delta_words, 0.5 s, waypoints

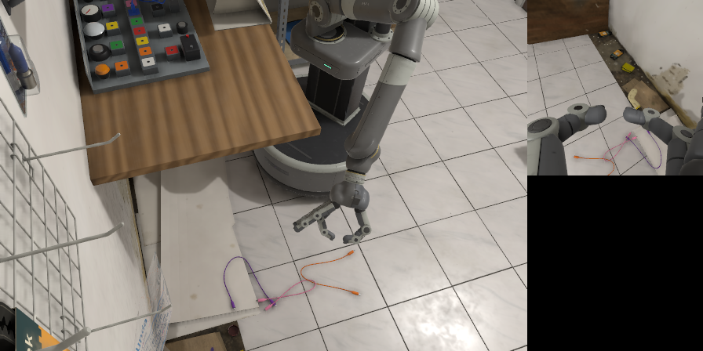R 254 1187 604, -22 64 -74, -97 -8 21, 22, tips 0 -24 158, 30 124 157, 0 21 160, -30 125 157. Base. Camera 1806, 3 82 57, 100 -3 0

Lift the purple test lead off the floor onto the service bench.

R down 117 away 1 open 1t500500500i500500500m500500500r500499500 B500500500
